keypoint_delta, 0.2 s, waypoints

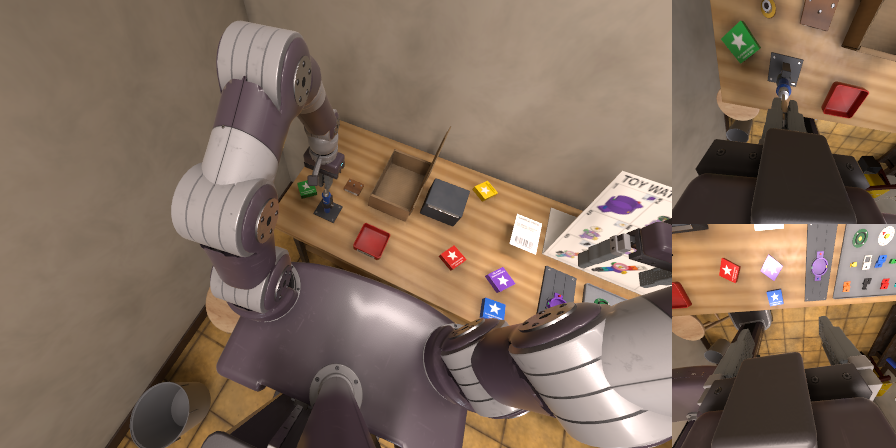R 511 479 138, 0 100 0, 94 0 -35, 94. L -30 651 443, 0 100 0, 90 0 -43, 10. Base. Head 20 64. Camera 1631, 0 90 43, 100 0 0

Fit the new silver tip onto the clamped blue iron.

L500506500491499504508499496 B500500500 E499500
